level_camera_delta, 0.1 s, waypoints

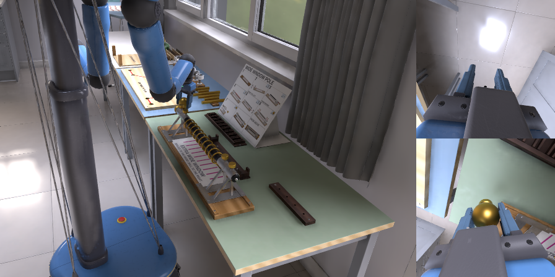R -93 674 1651, -6 99 15, 83 14 -54, 51. L -642 670 1795, 0 100 0, -94 0 -34, 42. Base. Camera 781, 2 46 89, 100 -4 0

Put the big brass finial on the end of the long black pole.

R507411418547478514493 L500500500500500500500 B500501500
